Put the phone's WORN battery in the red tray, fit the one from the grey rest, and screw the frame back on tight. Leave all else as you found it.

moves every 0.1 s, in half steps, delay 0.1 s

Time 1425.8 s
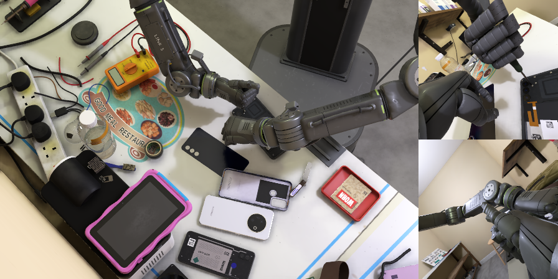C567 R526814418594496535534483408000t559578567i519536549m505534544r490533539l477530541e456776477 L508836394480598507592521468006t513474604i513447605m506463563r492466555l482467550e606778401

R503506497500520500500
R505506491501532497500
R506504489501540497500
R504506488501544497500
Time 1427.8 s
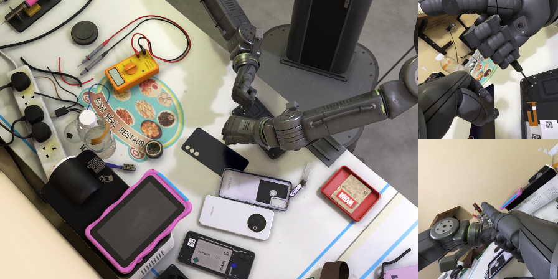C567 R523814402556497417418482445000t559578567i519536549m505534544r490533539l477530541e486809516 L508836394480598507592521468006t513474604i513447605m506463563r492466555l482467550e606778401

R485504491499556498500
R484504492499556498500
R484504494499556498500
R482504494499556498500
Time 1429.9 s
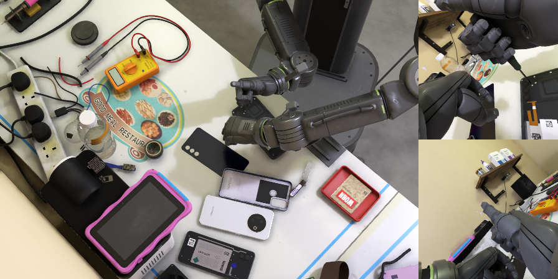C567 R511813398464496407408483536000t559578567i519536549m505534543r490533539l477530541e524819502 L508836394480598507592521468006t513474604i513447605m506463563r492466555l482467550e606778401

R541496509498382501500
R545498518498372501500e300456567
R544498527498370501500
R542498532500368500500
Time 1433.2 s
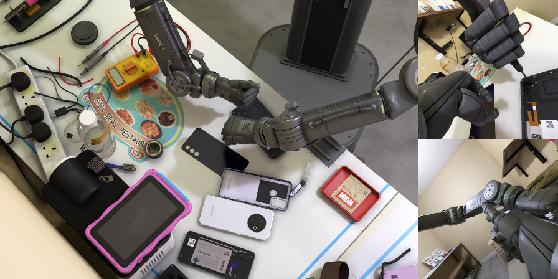C567 R526814418594496535534483408000t559578567i519536549m505534543r490533539l477530541e456776477 L508836394480598507592521468006t513474604i513447605m506463563r492466555l482467550e606778401

hold
R501502502
R500504500502502499500
R501504497502510499500
R502504495502520499500
R505504491502530499500
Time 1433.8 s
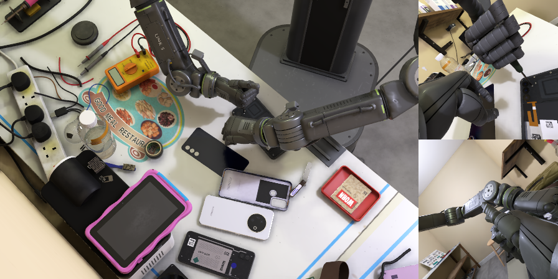C567 R526814418595496531529483406000t559577567i519536549m505534544r490533539l477530541e456777479 L508836394480598507592521468006t513474604i513447605m506463563r492466555l482467550e606778401

R506504489502538499500
R505504487502544499500
R505504485502548499500
R503504486502548499500
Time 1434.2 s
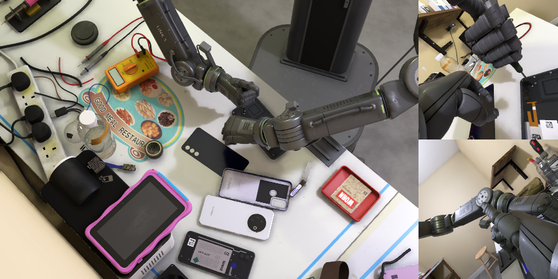C567 R527814415600496507506483402000t559578567i519536549m505534544r490533539l477530541e455779486 L508836394480598507592521468006t513474604i513447605m506463563r492466555l482467550e606778401

R503504486502548499500e508530549
R500504485501548497500e514534548
R500504485501550497500e521542550
R500504485501550497500e529548553
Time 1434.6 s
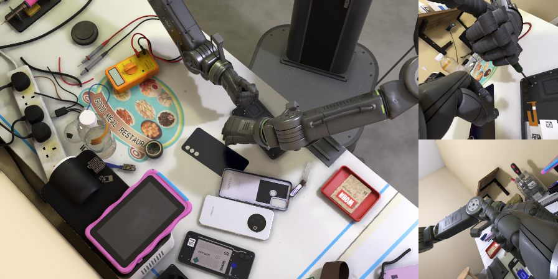C567 R527814411598496479479483404000t559578567i519536549m505534544r490533539l477530541e456784495 L508836394480598507592521468006t513474604i513447605m506463563r492466555l482467550e606778401

R498504486499548498500e537556556
R496504486499548498500e546560559
R496504484499550498500e557564558
R494504485501552497500e570568558
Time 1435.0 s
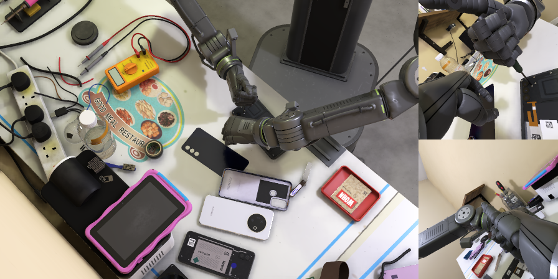C567 R527814407588496453453482414000t559578567i519536549m505534544r490533539l477530541e463794505 L508836394480598507592521468006t513474604i513447605m506463563r492466555l482467550e606778401

R494504485501554497500e580570555
R492504486501554497500
R489502485499556498500
R488502488499556498500
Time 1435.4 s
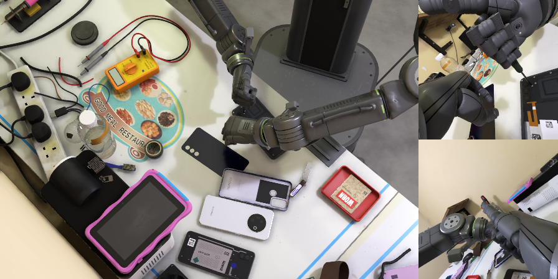C567 R525814403569496428429483432000t559578567i519536549m505534544r490533539l477530541e477805513 L508836394480598507592521468006t513474604i513447605m506463563r492466555l482467550e606778401

R486504488499556498500
R485504489499556498500
R485504489500558500500
R484504492502558499500
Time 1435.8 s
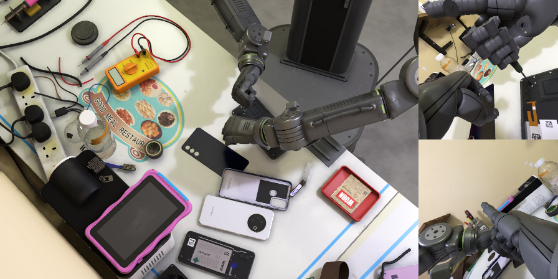C567 R521814401542496410411482459000t559578567i519536549m505534544r490533539l477530541e493813516 L508836394480598507592521468006t513474604i513447605m506463563r492466555l482467550e606778401

R484504492499556498500
R482504494499556498500
R483504496499556498500e574516465
R482504499499556498500e559512454
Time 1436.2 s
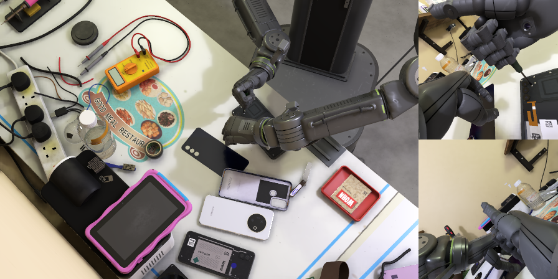C567 R517815399511497401402483490000t559577567i519536549m505534544r490533539l477530541e509817513 L508836394480598507592521468006t513474604i513447605m506463563r492466555l482467550e606778401

R482504499497556499500e557510450
R483502501498554501500e572508455
R484502503498550501500e578504459
R486502504499544498500e566500461
